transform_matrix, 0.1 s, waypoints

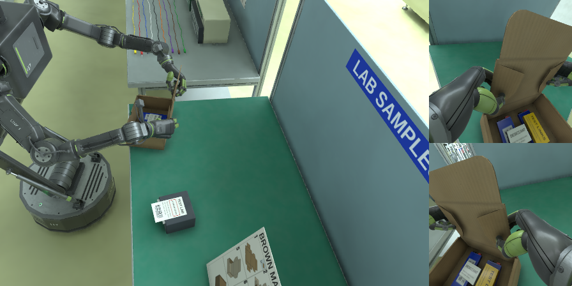R 632 -92 150, -7 79 -62, 100 8 0, 2, tips 16 46 117, 22 64 123, 6 61 120, -10 41 62, -21 39 56. L 634 83 147, -9 -78 -62, -99 11 0, 2, tips 16 -45 117, 22 -64 123, 6 -62 121, -10 -40 61, -21 -39 55. Base. Camera 795 -986 1117, 3 64 -77, 99 6 10
right matrix: -0.050 0.997 -0.066 0.632 0.613 0.083 0.785 -0.092 0.788 -0.001 -0.615 0.150; gripper: 0.002; thumb: 0.016 0.046 0.117; index: 0.022 0.064 0.123; middle: 0.006 0.061 0.120; ring: -0.010 0.041 0.062; little: -0.021 0.039 0.056
left matrix: -0.064 -0.994 -0.088 0.634 -0.616 0.109 -0.780 0.083 0.785 0.004 -0.619 0.147; gripper: 0.002; thumb: 0.016 -0.045 0.117; index: 0.022 -0.064 0.123; middle: 0.006 -0.062 0.121; ring: -0.010 -0.040 0.061; little: -0.021 -0.039 0.055
base: 0.000 0.000 0.000

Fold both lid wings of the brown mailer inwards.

right matrix: -0.053 0.996 -0.066 0.637 0.612 0.085 0.786 -0.084 0.789 0.001 -0.614 0.151; gripper: 0.000; thumb: 0.019 0.067 0.108; index: 0.020 0.043 0.116; middle: 0.005 0.046 0.116; ring: -0.010 0.041 0.058; little: -0.020 0.040 0.053
left matrix: -0.054 -0.995 -0.086 0.639 -0.617 0.101 -0.780 0.075 0.785 0.011 -0.620 0.147; gripper: 0.000; thumb: 0.018 -0.063 0.110; index: 0.021 -0.045 0.118; middle: 0.005 -0.048 0.117; ring: -0.010 -0.040 0.058; little: -0.021 -0.040 0.053
base: 0.000 0.001 -0.001
